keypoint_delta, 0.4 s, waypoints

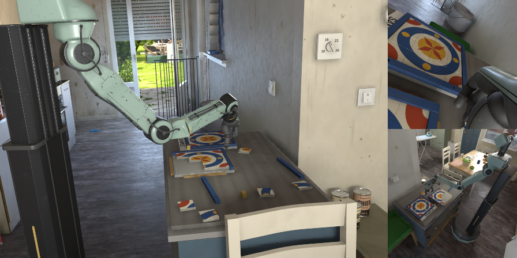R 138 548 1613, -1 100 -1, 20 1 98, 36, tips 20 18 138, 20 95 139, 8 52 90, -14 48 80. Base. Camera 617, -1 27 96, 100 5 0

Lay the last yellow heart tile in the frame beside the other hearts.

R585518538497500508512499495t499500500m500500500r500500499 B500500500
